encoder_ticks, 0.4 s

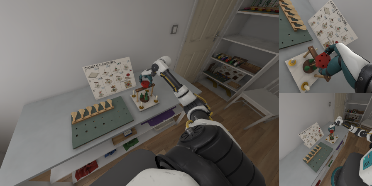R joints 22 52 101 63 -80 -12, 500 -431 204, 0 -1 -100, 92 38 0, 58, tips 15 10 124, 24 83 126, 6 83 125, -10 42 57, -21 41 52. Torso joints 361. Base. Head -36 45. Camera 71 -53 683, 56 -41 -72, -59 -81 1
2293,2637,3195,2763,1136,1912,58,15,10,124,24,83,126,6,83,125,-10,42,57,-21,41,52,361,0,0,2048,1640,2556

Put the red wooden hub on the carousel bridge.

2298,2637,3195,2764,1131,1913,63,15,6,124,24,87,126,6,86,125,-10,42,57,-22,42,52,361,0,0,2048,1640,2555
